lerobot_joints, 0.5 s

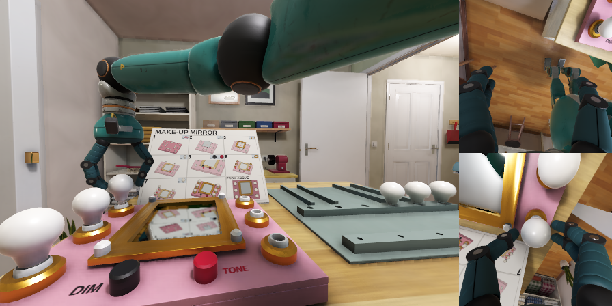R joints 118 12 -66 39 -94 97 133, 589 81 102, 0 0 -100, -15 99 0, 51, tips 0 -35 146, 12 33 146, -12 33 146. L joints 27 120 21 127 -52 90 -40, 320 301 218, 0 0 -100, 0 -100 0, 126, tips 0 75 145, 12 -74 147, -12 -74 147. Torso joints 416. Base. Head -20 2. Camera 186 -31 176, 94 -34 -3, -34 -94 0
{"right_j1.pos": 117.7, "right_j2.pos": 11.7, "right_j3.pos": -66.4, "right_j4.pos": 38.6, "right_j5.pos": -94.2, "right_j6.pos": 96.8, "right_j7.pos": 133.0, "right_grip.pos": 40, "right_thumb_x.pos": 0.0, "right_thumb_y.pos": -34.8, "right_thumb_z.pos": 145.6, "right_index_x.pos": 11.5, "right_index_y.pos": 32.9, "right_index_z.pos": 146.3, "right_middle_x.pos": -11.5, "right_middle_y.pos": 33.1, "right_middle_z.pos": 146.2, "left_j1.pos": 27.5, "left_j2.pos": 120.5, "left_j3.pos": 21.3, "left_j4.pos": 127.4, "left_j5.pos": -51.8, "left_j6.pos": 90.5, "left_j7.pos": -40.0, "left_grip.pos": 100, "left_thumb_x.pos": 0.0, "left_thumb_y.pos": 75.1, "left_thumb_z.pos": 145.4, "left_index_x.pos": 11.5, "left_index_y.pos": -74.1, "left_index_z.pos": 146.5, "left_middle_x.pos": -11.5, "left_middle_y.pos": -74.1, "left_middle_z.pos": 146.5, "t1.pos": 415.6, "forward.pos": 0.0, "left.pos": 0.0, "turn_left.pos": 0.0, "pan.pos": -19.9, "tilt.pos": 1.6}

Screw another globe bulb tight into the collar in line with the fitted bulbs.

{"right_j1.pos": 118.2, "right_j2.pos": 11.7, "right_j3.pos": -67.7, "right_j4.pos": 38.3, "right_j5.pos": -92.8, "right_j6.pos": 96.2, "right_j7.pos": 69.7, "right_grip.pos": 42, "right_thumb_x.pos": 0.0, "right_thumb_y.pos": -35.5, "right_thumb_z.pos": 145.6, "right_index_x.pos": 11.5, "right_index_y.pos": 33.7, "right_index_z.pos": 146.3, "right_middle_x.pos": -11.5, "right_middle_y.pos": 34.0, "right_middle_z.pos": 146.2, "left_j1.pos": 27.4, "left_j2.pos": 120.5, "left_j3.pos": 21.3, "left_j4.pos": 127.4, "left_j5.pos": -51.8, "left_j6.pos": 90.4, "left_j7.pos": -40.0, "left_grip.pos": 100, "left_thumb_x.pos": 0.0, "left_thumb_y.pos": 75.2, "left_thumb_z.pos": 145.4, "left_index_x.pos": 11.5, "left_index_y.pos": -74.1, "left_index_z.pos": 146.5, "left_middle_x.pos": -11.5, "left_middle_y.pos": -74.1, "left_middle_z.pos": 146.5, "t1.pos": 415.6, "forward.pos": -0.1, "left.pos": -0.1, "turn_left.pos": 0.0, "pan.pos": -19.8, "tilt.pos": 1.6}
